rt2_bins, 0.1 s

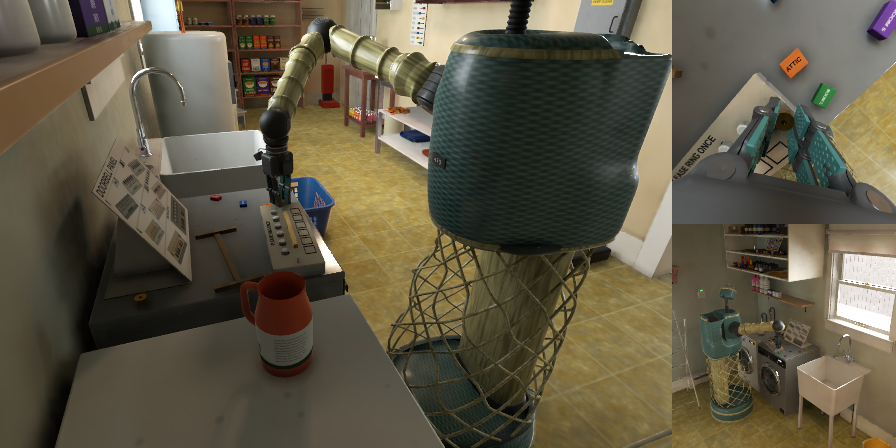R 551 -308 60, 0 -1 -100, -90 -43 1, 21. Base. Camera 718 813 573, -26 -84 -47, -96 29 1

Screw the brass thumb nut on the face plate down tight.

0 128 128 128 128 128 90 218 128 128 128
